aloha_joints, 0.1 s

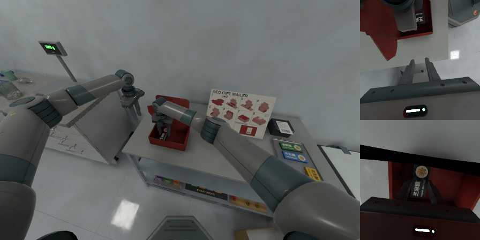R joints 65 -9 -75 48 59 -87 69, 676 112 38, 0 -1 -100, -25 -97 1, 52. L joints 81 38 -83 80 82 -89 -63, 702 277 181, 0 0 -100, -97 25 0, 36. Torso joints 791. Base. Head 0 45. Camera 139 3 718, 70 0 -71, 0 -100 0
[1.406, 0.659, -1.455, 1.397, 1.437, -1.561, -1.097, 0.28, 1.131, -0.153, -1.303, 0.838, 1.024, -1.518, 1.201, 0.40, 0.791, 0.000, 0.000, 0.000, 0.002, 0.786]

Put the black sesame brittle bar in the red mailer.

[1.406, 0.659, -1.455, 1.398, 1.437, -1.561, -1.096, 0.28, 1.107, -0.155, -1.308, 0.817, 1.006, -1.480, 1.189, 0.38, 0.791, 0.000, 0.000, 0.000, 0.004, 0.786]
